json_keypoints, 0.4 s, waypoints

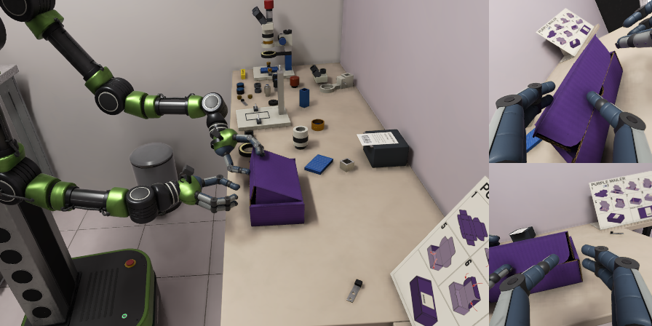R 594 -304 865, 96 -27 -11, -28 -96 -9, 34, tips 0 -26 145, 12 25 147, -12 25 146. L 672 -175 873, 57 -79 -23, -68 -29 -68, 48, tips 0 33 146, 12 -31 147, -12 -33 147. Base. Camera 535 -1136 1482, 10 84 -53, 98 -16 -8
{"right": {"points": [479.3, -272.5, 877.5, 601.7, -278.7, 867.0, 586.9, -330.1, 862.4], "thumb": [0.0, -26.0, 145.0], "index": [11.5, 24.7, 146.7], "middle": [-11.5, 24.8, 146.3]}, "left": {"points": [603.4, -80.1, 901.5, 648.8, -184.5, 850.3, 694.9, -164.8, 896.4], "thumb": [0.0, 33.2, 145.9], "index": [11.5, -30.9, 146.5], "middle": [-11.5, -33.1, 146.9]}, "base": [0.0, 0.0, 0.000]}

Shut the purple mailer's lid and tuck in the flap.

{"right": {"points": [479.7, -272.6, 877.2, 602.1, -278.7, 866.8, 587.2, -330.4, 862.1], "thumb": [0.0, -26.2, 145.2], "index": [11.5, 24.2, 145.9], "middle": [-11.5, 24.2, 146.1]}, "left": {"points": [605.6, -78.6, 915.0, 627.8, -181.5, 843.1, 699.6, -159.5, 885.5], "thumb": [0.0, 43.3, 145.8], "index": [11.5, -38.6, 146.5], "middle": [-11.5, -42.0, 146.5]}, "base": [0.1, 0.0, 0.000]}
